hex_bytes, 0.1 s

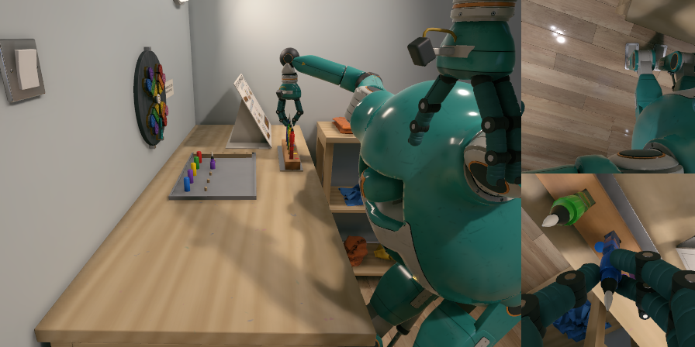R 112 310 1394, 3 100 -1, -85 3 52, 7, tips 0 -14 145, 12 10 146, -12 11 147. L 238 132 433, 0 100 0, -25 0 97, 126, tips 0 75 145, 12 -74 147, -12 -74 147. Base. Camera 441, 0 35 94, 100 0 0

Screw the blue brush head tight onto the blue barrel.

8047FE8008078129BEFFF800800800800800800800800800800800800800800800000800800800800800800800800800800800800
